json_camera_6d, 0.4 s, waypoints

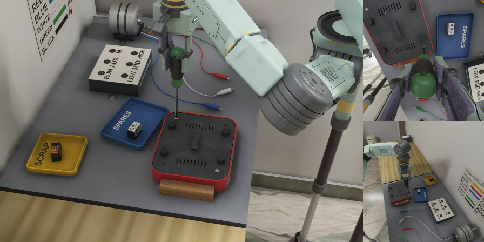R -10 -133 1117, 0 73 68, -88 -32 35, 31. Base. Camera 886, 0 -73 -68
{"arm": {"position": [-0.010, -0.133, 1.117], "rotation": [-0.474, 0.599, -0.646, -0.881, -0.322, 0.348], "gripper": 0.031}, "base": [0.000, 0.000, 0.000]}

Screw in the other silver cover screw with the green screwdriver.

{"arm": {"position": [-0.010, -0.128, 1.117], "rotation": [-0.985, 0.115, -0.125, -0.170, -0.673, 0.720], "gripper": 0.001}, "base": [0.000, 0.000, 0.000]}
